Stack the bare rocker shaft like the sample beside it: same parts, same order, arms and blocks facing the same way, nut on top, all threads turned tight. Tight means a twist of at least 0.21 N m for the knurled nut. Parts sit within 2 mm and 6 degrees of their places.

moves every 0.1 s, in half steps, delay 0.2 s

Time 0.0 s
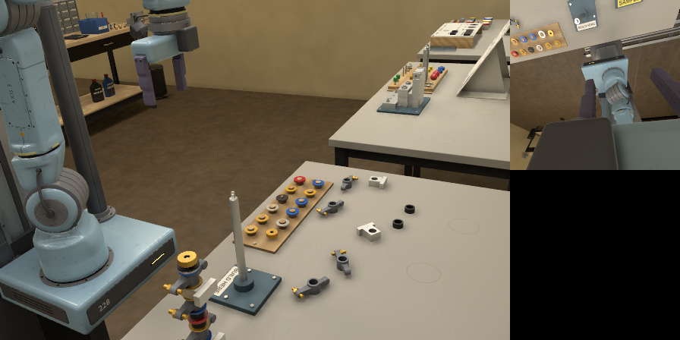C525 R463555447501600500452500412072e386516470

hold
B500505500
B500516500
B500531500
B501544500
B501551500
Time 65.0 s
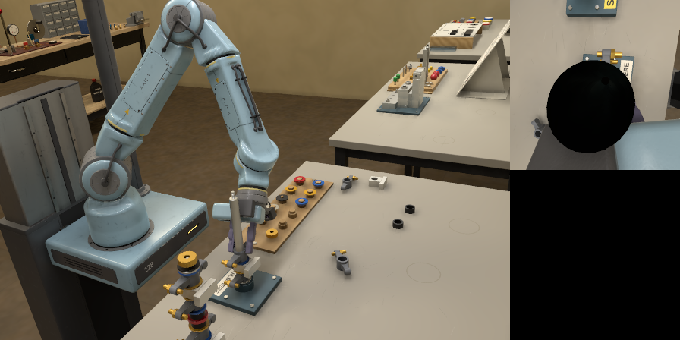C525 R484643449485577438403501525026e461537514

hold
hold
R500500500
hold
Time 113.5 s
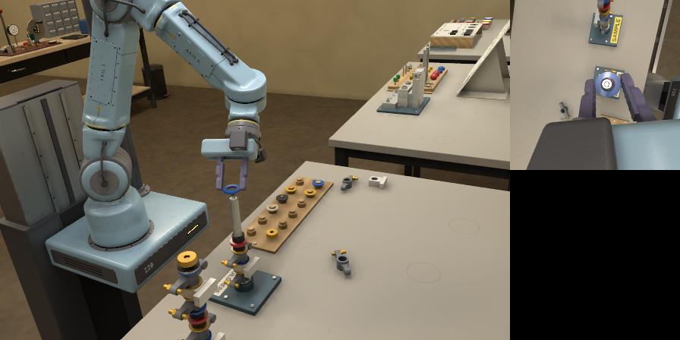C525 R484607448490575434401501515034e428520506

R498514500
R500514500
hold
hold
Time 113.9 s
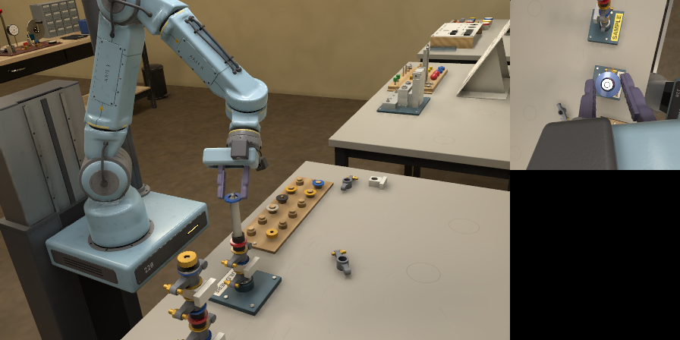C525 R484611448491574434401501515034e432521507

hold
hold
R500516500
R500536500
R500560500
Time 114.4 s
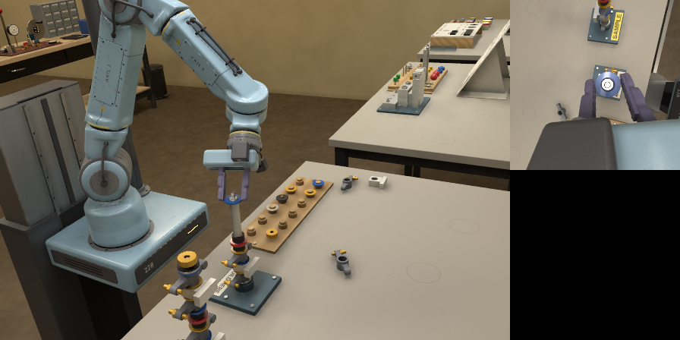C525 R484612448491575434401501515034e432522507

R500572500
R500568500
R500554500500500500500
R500530500
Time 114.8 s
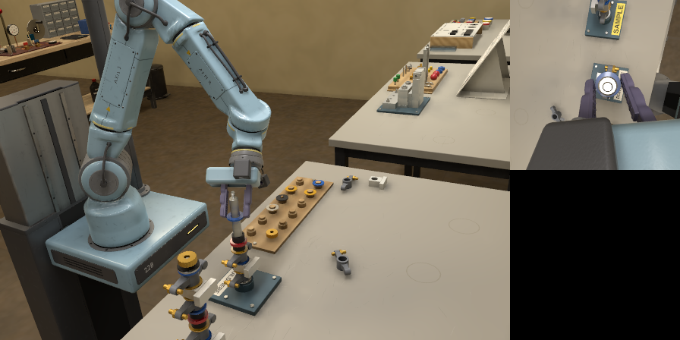C525 R485623448491574434401501515034e442525508

R500514500500500500510
R502504500500500500508
R504500501
hold
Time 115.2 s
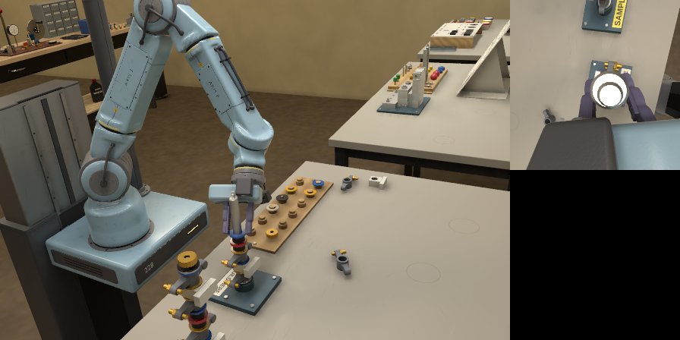C525 R485631448490574434401501515036e449529509

hold
hold
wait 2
R502488510
R504472526
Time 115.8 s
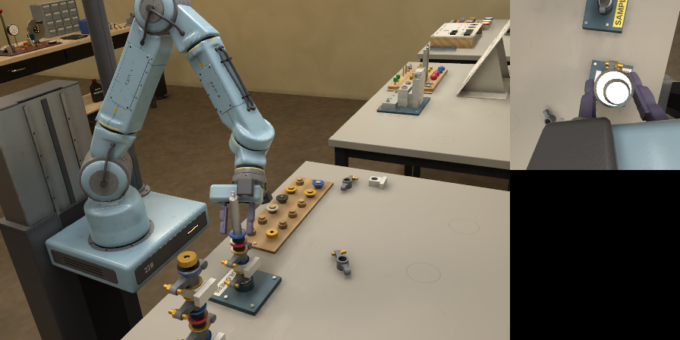C525 R485631448490574434401501515042e449529509

R509458545500496500500
R517456560500490500492
R530472577500482500500
R541494589500474500500
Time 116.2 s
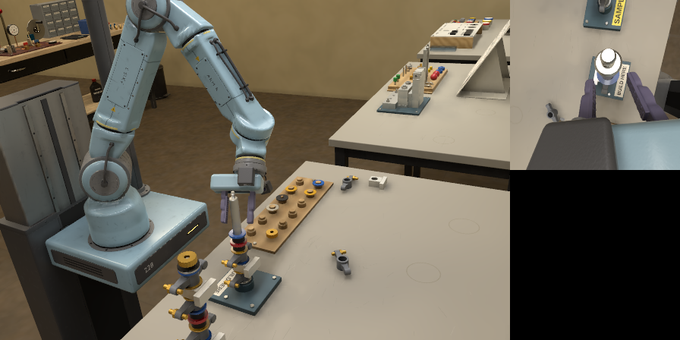C525 R486626453491574434401501514042e443526511

R551512594500470500500
R553522594500468500500
R552528592500466500500
R552528592500464500500
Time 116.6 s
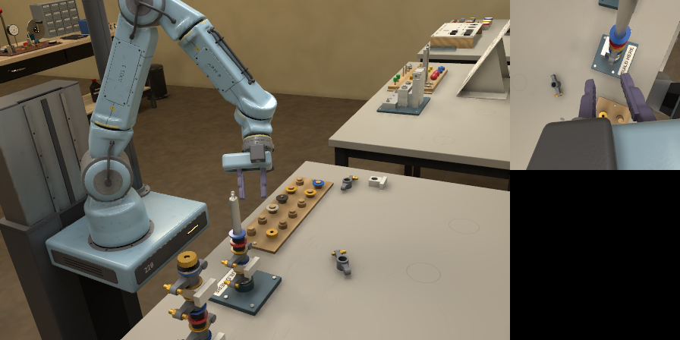C525 R495623471503574433400501496034e440525516

R553528596500462500500
R552526592500464500500
R552526590502464500500
R552528592502462500500
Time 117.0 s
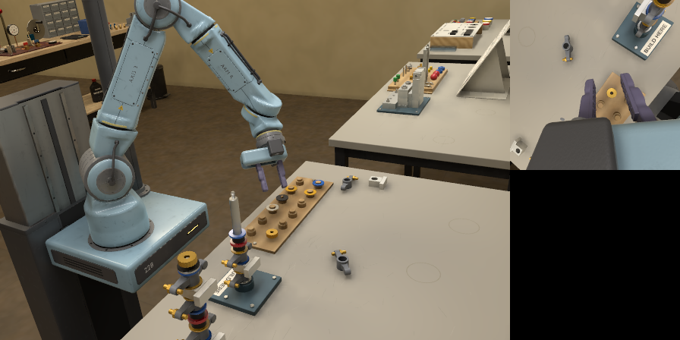C525 R506629492521574436405501470034e444529525

R550528592500462500500
R551526594500462500500
R552526592500464500500
R552526592500464498500
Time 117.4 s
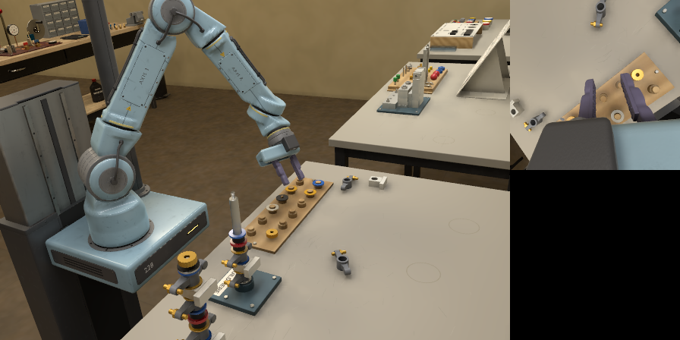C525 R518635512537574444417500445034e449534533

R551528596501462498500
R551528596502464500500
R550526592500466500500
R551528594500466500500
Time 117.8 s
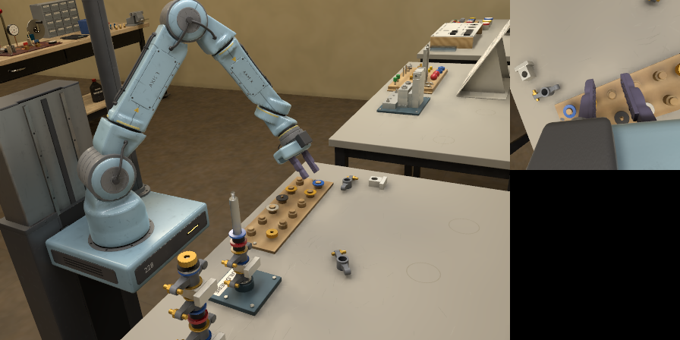C525 R529641534552574457435501424034e454540542

R552530592500468500500
R555534585500470500500
R549532562500478500500
R539526542502484500500
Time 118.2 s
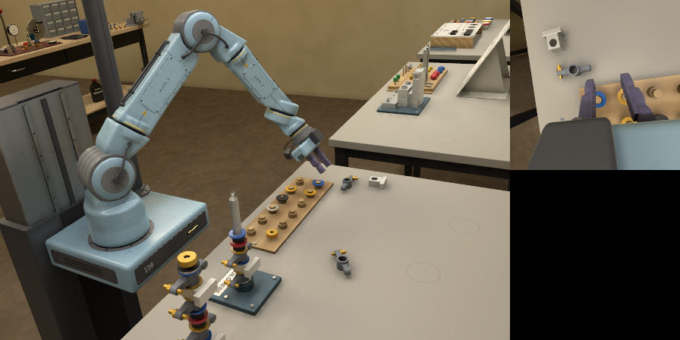C525 R540647554561574471456500410034e460549549

R523514519502490500500
R507504504
hold
R500500500
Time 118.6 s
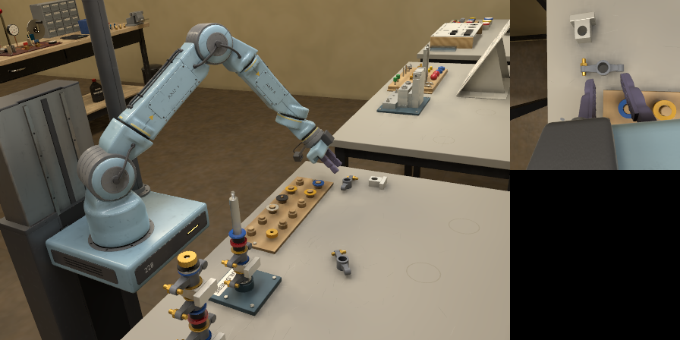C525 R549653564564574479468500405034e465556551

R502504500
R515518494
R528532489
R531536490
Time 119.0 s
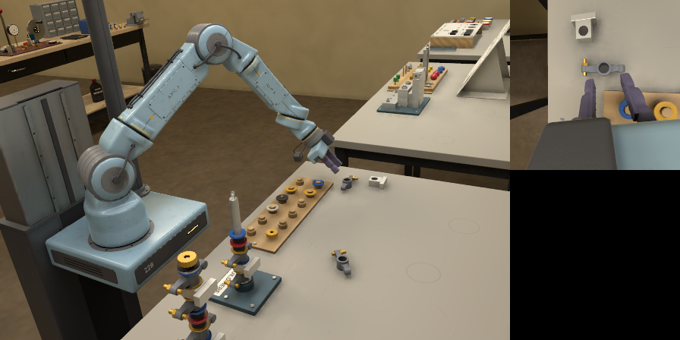C525 R549653564564574479469501405034e465556552

R525530492
R517518494
R507510494
hold
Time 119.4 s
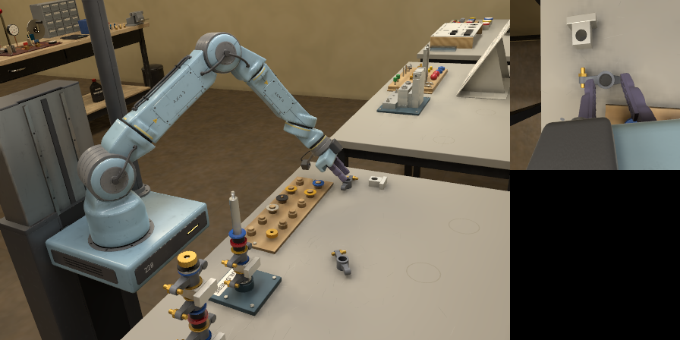C525 R554659562564574479469500405034e470563552

hold
hold
R500500500500500500483
hold
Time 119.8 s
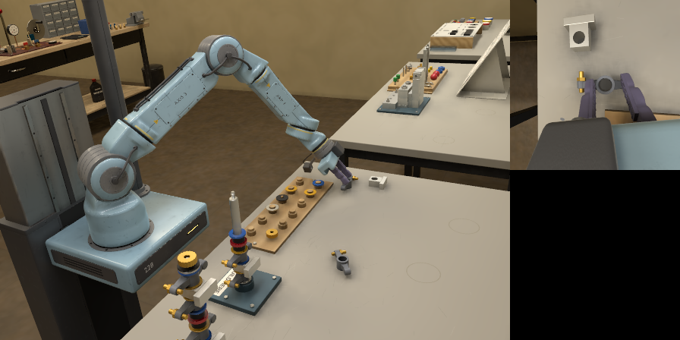C525 R555661562564574479469500405034e471564552

hold
hold
hold
hold
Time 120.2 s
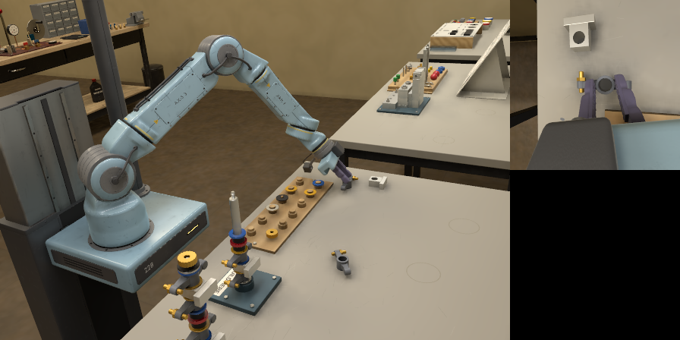C525 R555661562564574479469500405026e471564552

R500484500500502500500
R499466496500506500500
R492448484500516498500
R482440469500528500500
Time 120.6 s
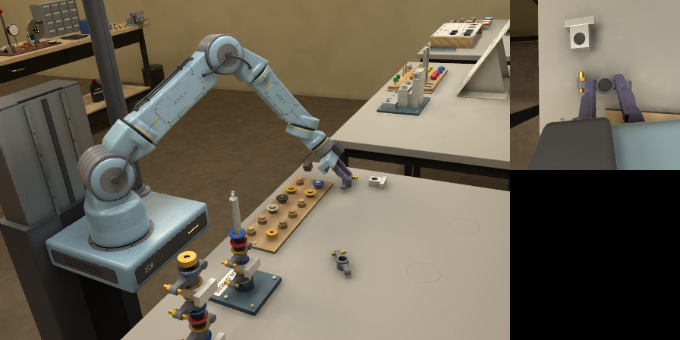C525 R555659561564574479468501405026e471563552

R475442459500536500500
R471452450500536500500
R468462446500536500500
R467466444500538500500
